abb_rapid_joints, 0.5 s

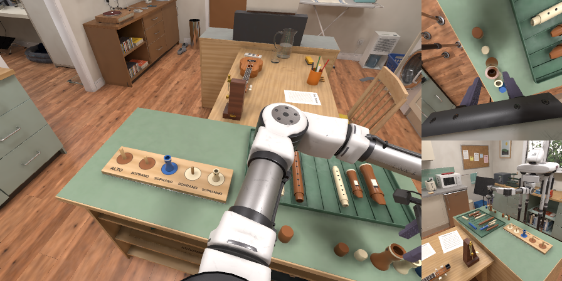R joints 14 97 93 101 -96 -85 -2, 462 -461 126, 0 0 -100, 92 -39 0, 48. Torso joints 674. Base. Camera 252 4 650, 72 3 -69, 5 -100 0
MoveAbsJ [14.0,96.8,93.4,101.1,-95.9,-85.5,-1.9], vmax, fine, tool0;
g_MoveTo 47.7;
Set_torso [673.9];
Set_base [0.0,0.0,0.0];

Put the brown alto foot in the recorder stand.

MoveAbsJ [14.3,95.1,96.3,100.9,-93.8,-83.0,-1.9], vmax, fine, tool0;
